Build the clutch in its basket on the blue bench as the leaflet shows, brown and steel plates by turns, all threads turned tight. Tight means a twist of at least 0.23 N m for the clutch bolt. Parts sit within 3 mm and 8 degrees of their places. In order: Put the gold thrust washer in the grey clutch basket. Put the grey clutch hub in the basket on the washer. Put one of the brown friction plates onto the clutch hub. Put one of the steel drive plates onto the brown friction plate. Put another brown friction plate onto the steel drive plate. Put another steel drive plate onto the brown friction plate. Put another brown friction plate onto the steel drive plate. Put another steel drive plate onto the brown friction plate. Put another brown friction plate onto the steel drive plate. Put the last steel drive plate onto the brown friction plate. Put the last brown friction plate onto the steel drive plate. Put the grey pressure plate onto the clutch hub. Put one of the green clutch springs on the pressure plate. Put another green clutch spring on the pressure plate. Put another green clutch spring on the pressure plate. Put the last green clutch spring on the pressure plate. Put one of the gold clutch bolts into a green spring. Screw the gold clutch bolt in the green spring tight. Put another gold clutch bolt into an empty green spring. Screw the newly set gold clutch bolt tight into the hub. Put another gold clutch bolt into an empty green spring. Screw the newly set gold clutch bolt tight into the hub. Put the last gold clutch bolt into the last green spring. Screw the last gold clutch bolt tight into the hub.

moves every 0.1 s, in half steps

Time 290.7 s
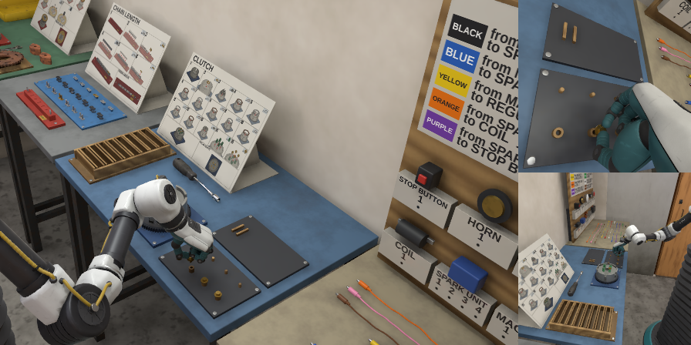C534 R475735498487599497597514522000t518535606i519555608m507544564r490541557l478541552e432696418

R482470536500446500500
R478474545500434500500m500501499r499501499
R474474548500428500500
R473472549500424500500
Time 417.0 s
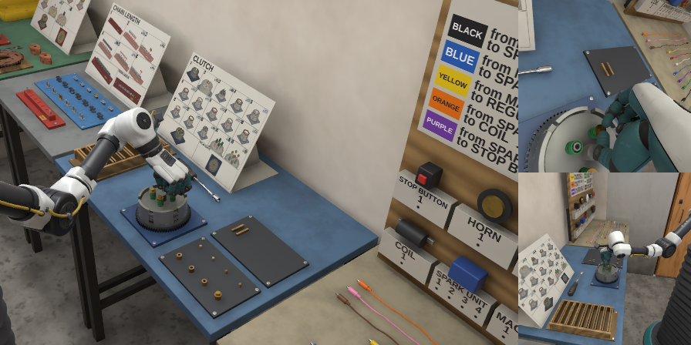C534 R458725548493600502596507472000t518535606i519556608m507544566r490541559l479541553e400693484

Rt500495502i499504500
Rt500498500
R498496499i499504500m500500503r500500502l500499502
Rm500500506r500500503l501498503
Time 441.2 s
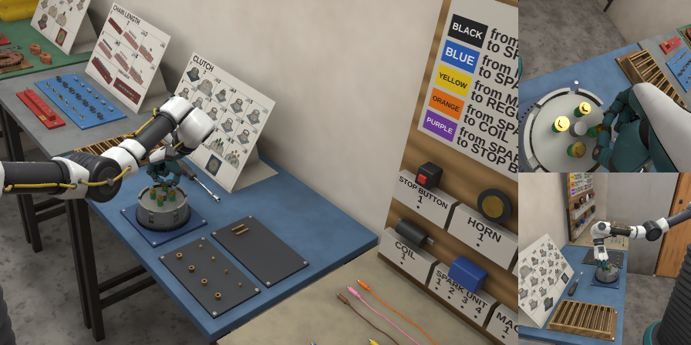C534 R452724557506600497408507539000t518535605i519556607m506543573r490540565l479539558e423672489

R497494498500504500500t500503499i500497499m500500497l500501498
R498496496500540500500t500504499i500497499r500501498l500501498
R500496496500566500500t500505498i500496498m500500497r500501498l500501498
R499496494500580500500t501506498i501495498m500500497r500500497l500500498
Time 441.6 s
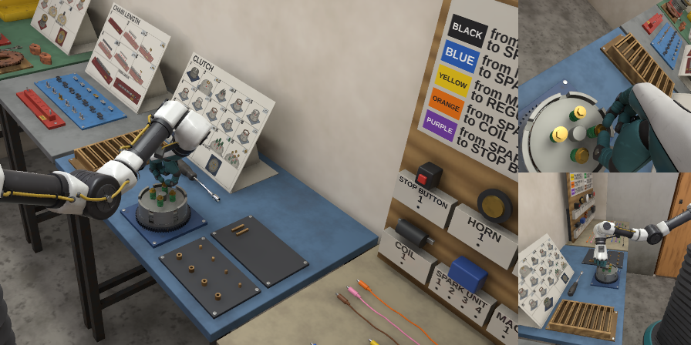C534 R452724557505600495425507566000t517535606i519556607m506543569r490541562l479540556e423679484

R499498497500592500500m500500497r500500497l500501498
R499498497501604498500t501507497i501494497m500500497l500501498
R498498496501612498500t501508496i501493496m500501498r499501498l500501498
R498498496500616500500i501492496
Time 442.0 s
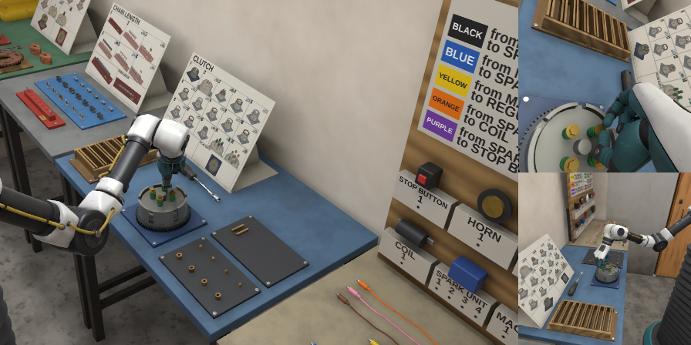C534 R452724556501600492491508599000t517536606i519556608m506544566r490541559l478541553e419694471

R498498496500618500500t501509495m500501499
R496498495501616498500i502491495r500501499
R496498495501616498500t501510495i502490495m500500499l500500499
R495498497501618498500t501511494i502490494m500500499r500501498
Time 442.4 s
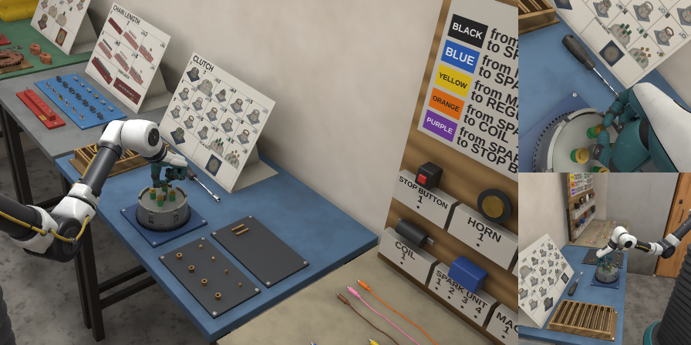C534 R452724555495600495568507573000t518536606i519556608m506544565r490542558l478541552e405700472

R495500497498616499500
R493500496498616499500
R492500497498618499500m500501499l501501499
R494498498498618499500
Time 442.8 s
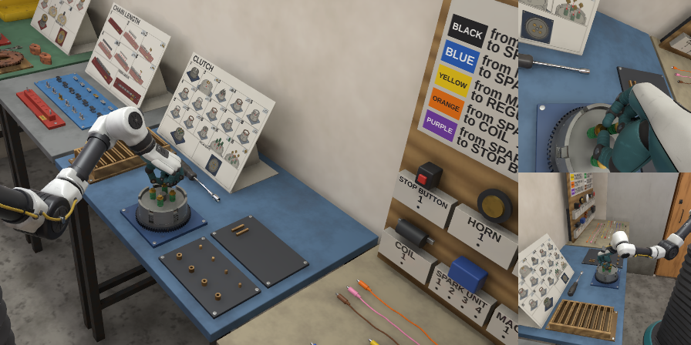C534 R452724555492600501600508497000t518536606i519556608m506545564r490543556l478542551e396694483

R494498498499600497500
R494498498499572497500t501509495i502491495
R496498500498512499500t501504498i501496498
R499498502499452502500t500499500i500501500
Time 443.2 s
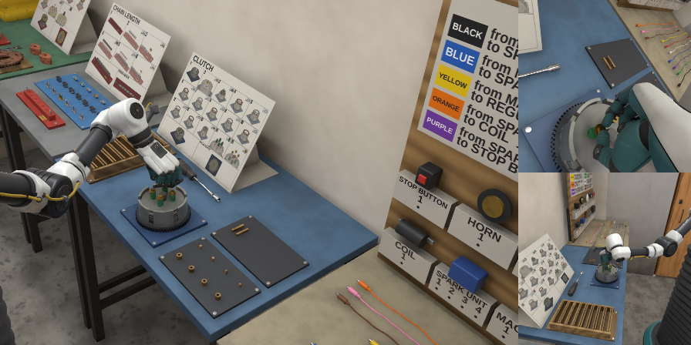C534 R451724555494600502594507467000t518536606i519556608m506545563r490543556l478542551e396686491

R499498502500410500500t500497500i499503500
R500498500500388500500t500495501i499504500
R500496500498382499500t500497500
R501496503501378498500i500503500m500499501r500500501l500499501
